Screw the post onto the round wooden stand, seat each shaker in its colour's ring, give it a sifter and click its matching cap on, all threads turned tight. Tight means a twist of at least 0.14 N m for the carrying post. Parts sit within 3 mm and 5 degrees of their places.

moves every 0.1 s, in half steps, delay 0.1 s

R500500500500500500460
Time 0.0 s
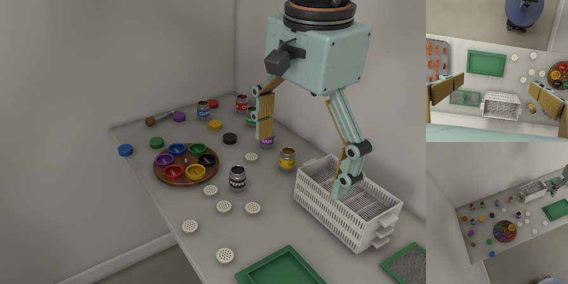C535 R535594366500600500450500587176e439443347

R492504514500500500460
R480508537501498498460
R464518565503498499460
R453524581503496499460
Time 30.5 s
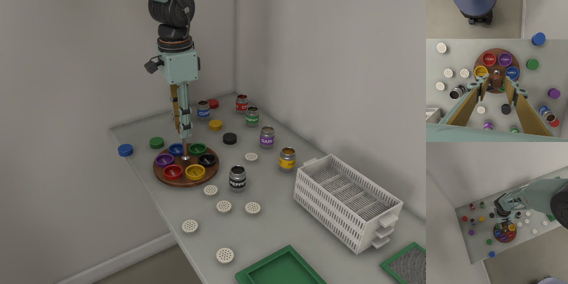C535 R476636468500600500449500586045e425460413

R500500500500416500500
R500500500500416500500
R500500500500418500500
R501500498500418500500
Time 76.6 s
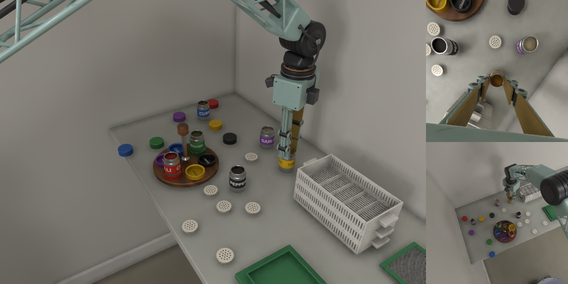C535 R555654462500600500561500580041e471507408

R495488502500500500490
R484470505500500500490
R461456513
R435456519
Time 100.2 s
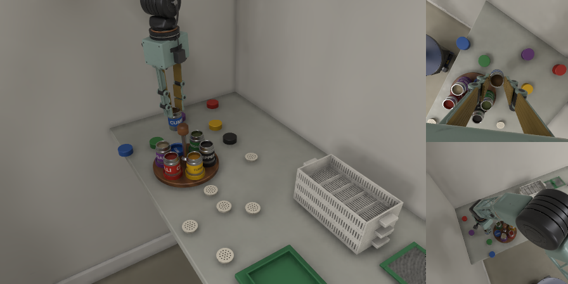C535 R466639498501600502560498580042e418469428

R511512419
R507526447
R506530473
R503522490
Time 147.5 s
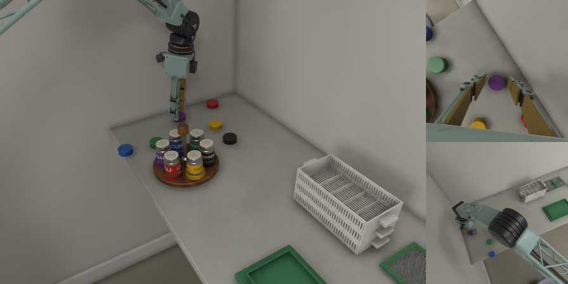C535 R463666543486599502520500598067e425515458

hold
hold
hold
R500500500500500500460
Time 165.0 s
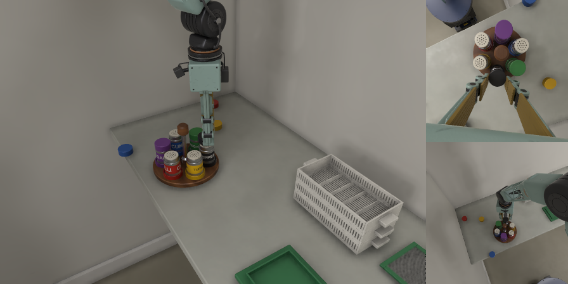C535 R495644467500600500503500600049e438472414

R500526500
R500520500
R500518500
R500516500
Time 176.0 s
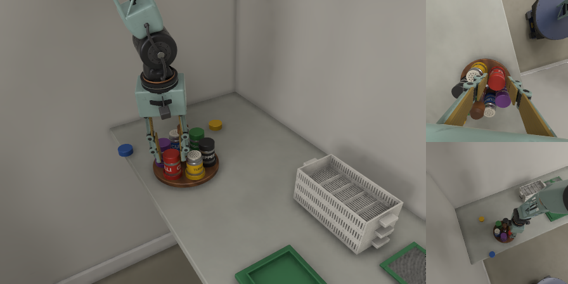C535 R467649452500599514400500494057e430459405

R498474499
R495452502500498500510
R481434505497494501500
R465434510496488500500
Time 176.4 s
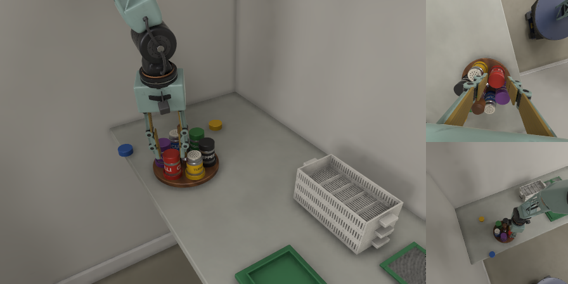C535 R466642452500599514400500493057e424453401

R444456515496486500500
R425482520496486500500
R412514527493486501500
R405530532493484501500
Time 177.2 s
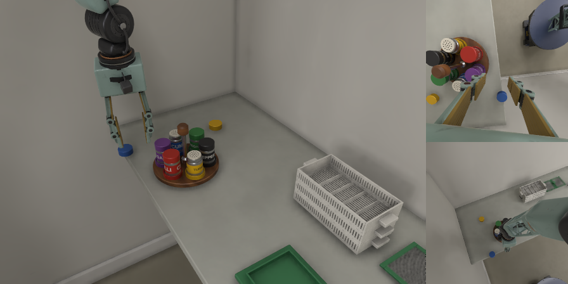C535 R435643465499600505404501472067e405454418

R450542586496482500500
R458540589497484501500
R467540580497486501500
R472538567500488500500
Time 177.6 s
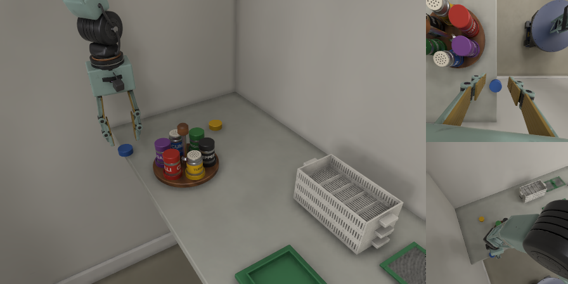C535 R425651482500600500408500461067e400464434

R480536548502492501500
R489530528
R498518512
R500506504503500499500
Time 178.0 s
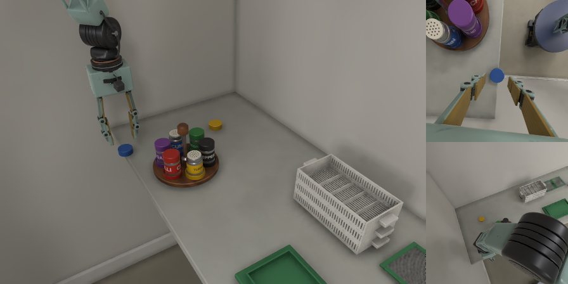C535 R422658491500600499410499457067e398470440

hold
hold
R499524497
R497544496
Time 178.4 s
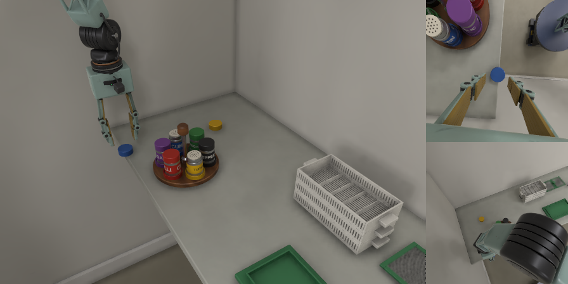C535 R422658491500600500410500457067e399471441

R498552499
R500536500
R500518500
R500508500
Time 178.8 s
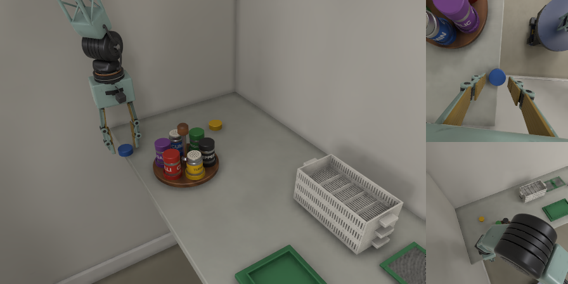C535 R421667491500600500410500457067e400476445

hold
R500500500500500500460
R500500500500500500460
R500500500500500500460
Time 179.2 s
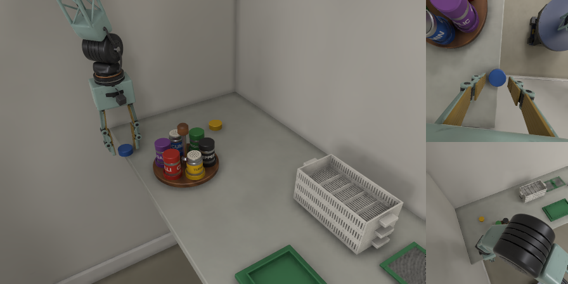C535 R421668491500600500410500457065e400476445

R500500500500500500460
R500500500500500500490
R500500500500500500490
R500496500500500500490
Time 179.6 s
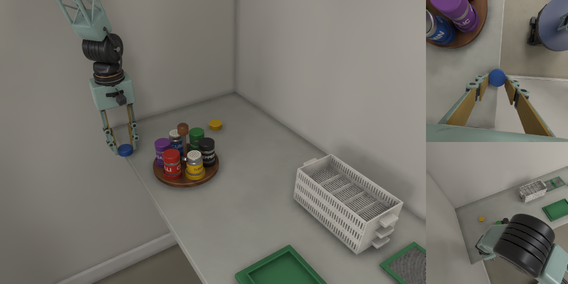C535 R421668491500600500410500457049e400476445

R503476499
R507450499
R520424497500498500500
R537414495
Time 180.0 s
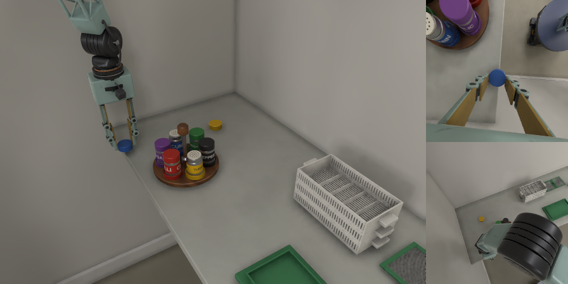C535 R423659491501600500410501456049e399470440

R560418490499498502500
R579432489499498502500
R593448490
R599460486498498499500
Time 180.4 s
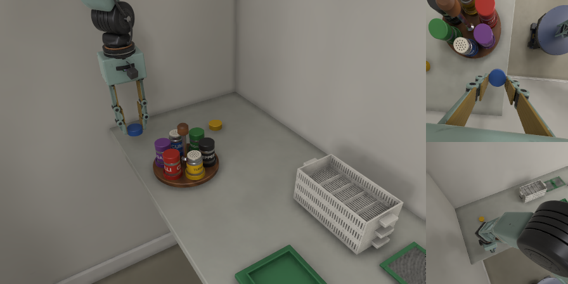C535 R438644489499600500411499455049e405462429

R604472487
R604480487499498497500
R596492487
R582504488499498497500
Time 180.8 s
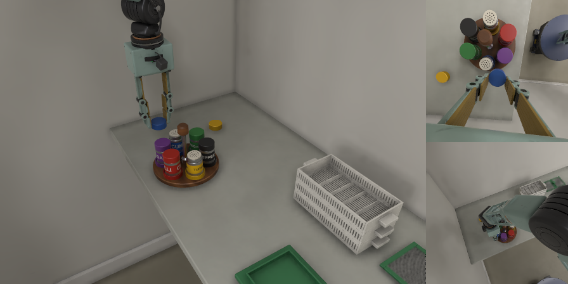C535 R459639486498600500411499454049e416464424

R554518493
R530526496
R512520500
hold
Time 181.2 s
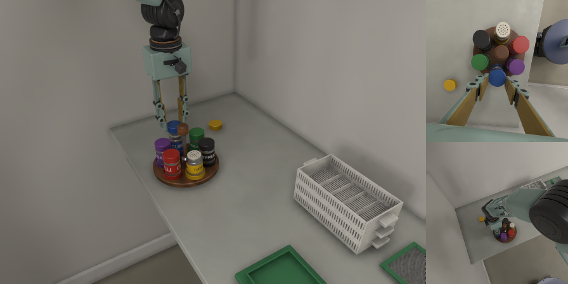C535 R467643485499600500412499453049e421468425

hold
hold
R498512499
R498522499
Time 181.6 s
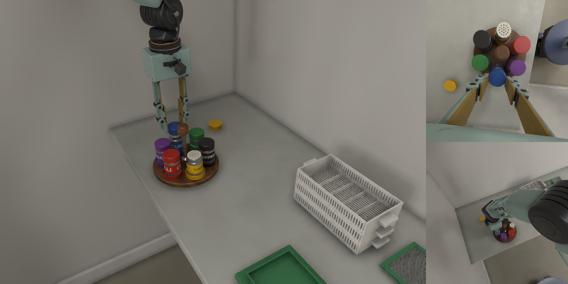C535 R467643485500600500412500453049e421468425

R499528502
R499524502
R500518500
R500516500
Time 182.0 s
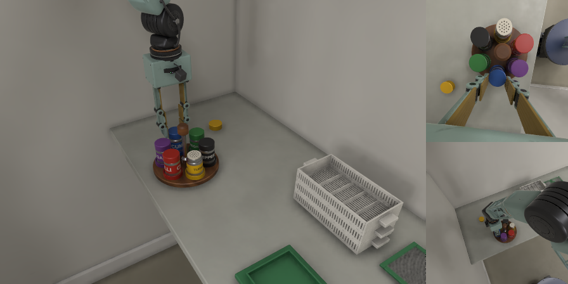C535 R467648485500600500412500453049e422471427

R500516500
R500522500
hold
hold
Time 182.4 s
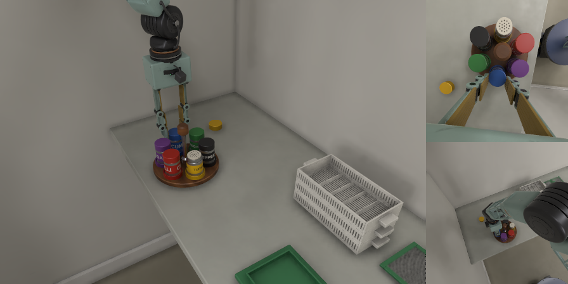C535 R467649485500600500412500453049e422471427

R500512500
R500502500502500501510
R500502500502500501508
hold
R500500500
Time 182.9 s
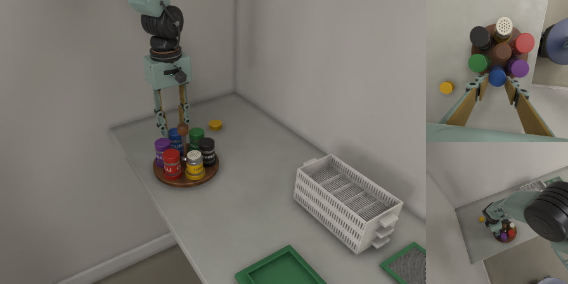C535 R467649485500600500412500453058e423471427

R500494500
R500474500
R502452501500500500510
R506426506
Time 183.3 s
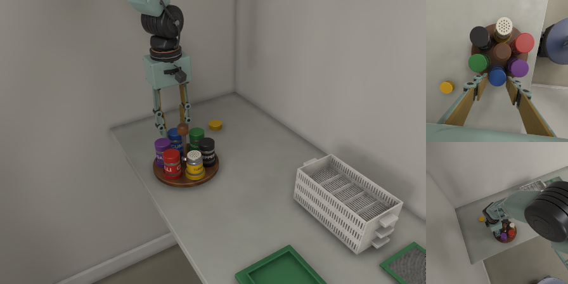C535 R467646485500600500412500453057e421468425

R511418513
R521432523
R532454536
R546492553
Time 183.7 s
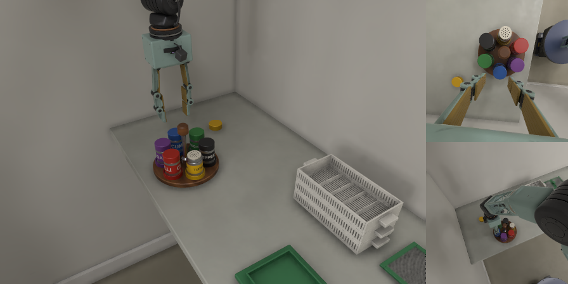C535 R470631488500600501412500453067e419464421

R556520563
R561544568
R561554568501500498500
R561558568
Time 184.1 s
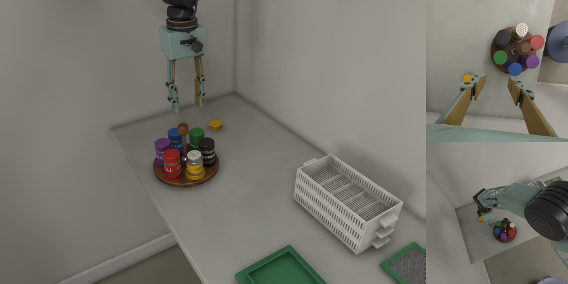C535 R481635501499600499412498453067e427478431

R561560568
R559562567
R557564566
R550560558
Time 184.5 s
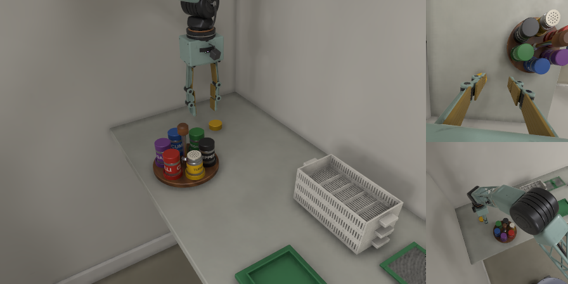C535 R493646515498600498412498453067e435498441

R543552547
R530544533
R518536521
R508522511
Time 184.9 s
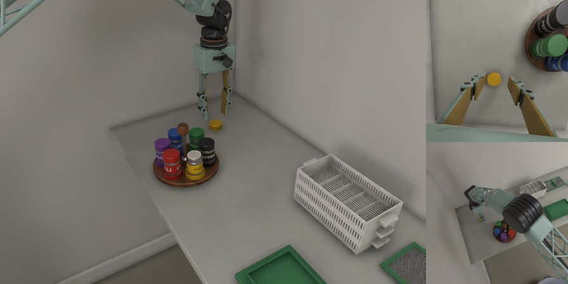C535 R501656523499600499412498453067e440511445

hold
hold
hold
R499524497
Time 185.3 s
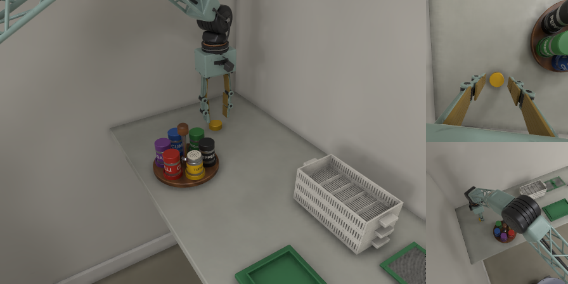C535 R501658524500600500412500453067e439511445

R499546497
R499554497
R500536500
R500516500
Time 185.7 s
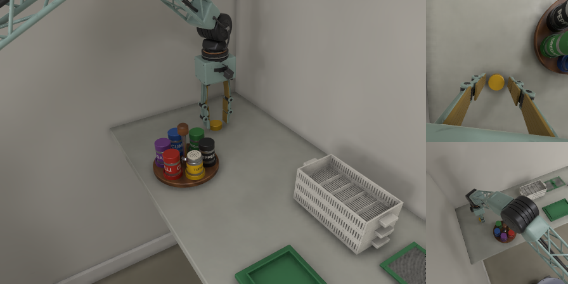C535 R501667524500600500412500453067e441516447

R500508500
hold
R500500500500500500460
R500500500500500500460
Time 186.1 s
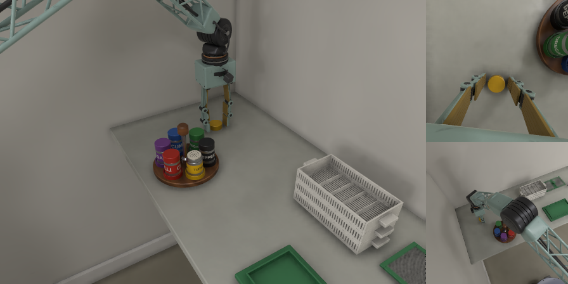C535 R501668524500600500412500453067e441516447

R500500500500500500460
R500498500500500500460
R500500500500500500460
R500500500500500500490
